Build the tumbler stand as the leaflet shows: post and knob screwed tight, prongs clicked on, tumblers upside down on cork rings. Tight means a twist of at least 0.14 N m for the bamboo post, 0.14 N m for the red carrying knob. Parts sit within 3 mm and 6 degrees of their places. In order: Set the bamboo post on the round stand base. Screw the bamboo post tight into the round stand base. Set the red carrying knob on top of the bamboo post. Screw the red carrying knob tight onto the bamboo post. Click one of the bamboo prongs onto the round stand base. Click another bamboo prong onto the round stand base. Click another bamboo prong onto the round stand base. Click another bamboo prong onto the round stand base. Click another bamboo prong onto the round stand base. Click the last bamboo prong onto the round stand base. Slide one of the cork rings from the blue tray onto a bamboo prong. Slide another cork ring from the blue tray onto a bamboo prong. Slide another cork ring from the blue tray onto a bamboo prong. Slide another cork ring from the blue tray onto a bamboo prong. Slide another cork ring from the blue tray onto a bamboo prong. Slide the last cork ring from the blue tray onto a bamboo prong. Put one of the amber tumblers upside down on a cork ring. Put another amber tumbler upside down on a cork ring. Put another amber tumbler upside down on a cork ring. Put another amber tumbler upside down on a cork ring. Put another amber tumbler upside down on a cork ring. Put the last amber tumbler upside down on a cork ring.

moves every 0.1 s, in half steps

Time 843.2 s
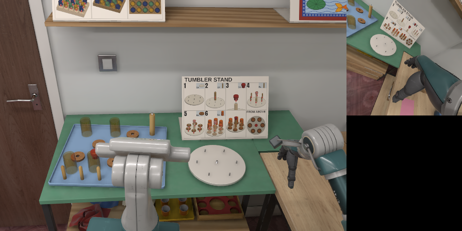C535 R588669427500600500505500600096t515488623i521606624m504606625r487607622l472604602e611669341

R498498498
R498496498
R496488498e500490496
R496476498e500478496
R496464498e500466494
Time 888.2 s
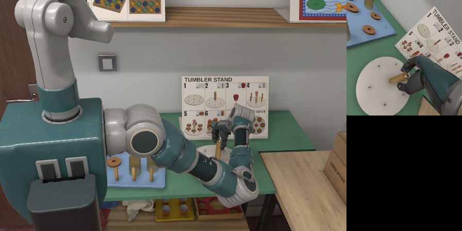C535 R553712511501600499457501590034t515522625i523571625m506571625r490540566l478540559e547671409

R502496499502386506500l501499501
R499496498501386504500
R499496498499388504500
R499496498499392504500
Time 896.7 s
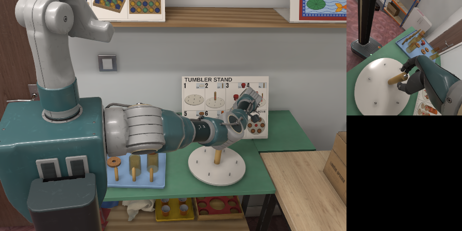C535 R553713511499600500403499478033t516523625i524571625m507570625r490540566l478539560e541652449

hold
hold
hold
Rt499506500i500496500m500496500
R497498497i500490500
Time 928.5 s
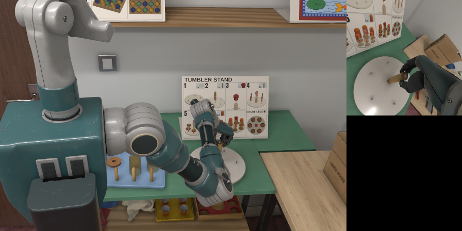C535 R553713511500600500592500538017t512531623i525563625m506563625r490543556l478542551e533682418

hold
hold
R499496496500516500500t511526490
R497496497500528500500e488500527
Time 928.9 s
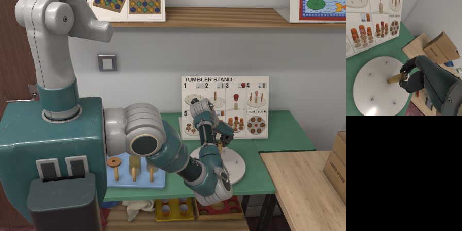C535 R553713511500600500595500532017t513531624i525563625m506563625r490543556l478542551e532682419

R497496497499534498500
R497496497499532498500t512525490
R497496497500520500500
hold
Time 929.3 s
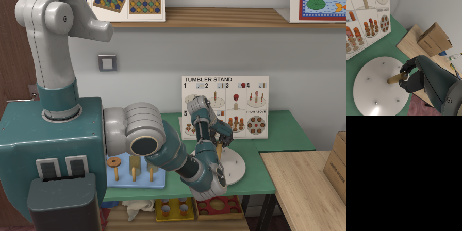C535 R553713511500600500599500516017t515531624i525563625m506563625r490543556l478542551e529682424

R499496496
hold
hold
R499496496500516500500
R499496496499528498500
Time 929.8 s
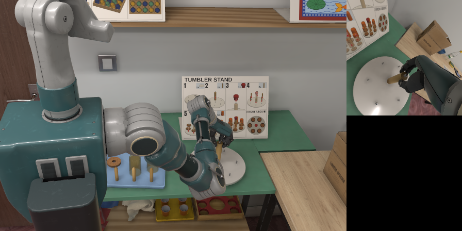C535 R553713511500600500600500510017t515531624i525563625m506563625r490543556l478542551e529683425

R497496497499534498500
R497496499500532500500
R497496499500520500500
hold
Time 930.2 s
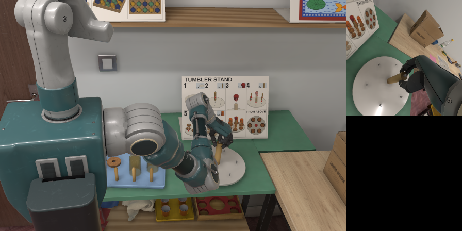C535 R553713511500600500600500493017t513531624i525563625m506562625r490543556l478542551e525683430

Rt512525491m499489495
R499496498500502500500
hold
Rt513524491
R497496497500504500500m500490496
R497496497500516500500m500491496
